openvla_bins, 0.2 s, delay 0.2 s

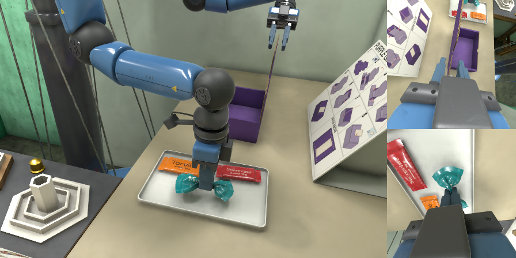R 29 117 631, -3 84 53, -25 51 -82, 6. L 272 -274 928, -24 95 -21, -95 -19 23, 30. Base. Camera 483, 4 -84 -54

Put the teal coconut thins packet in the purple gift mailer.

129 107 115 128 128 128 15 128 128 128 128 128 128 83 128 128 128
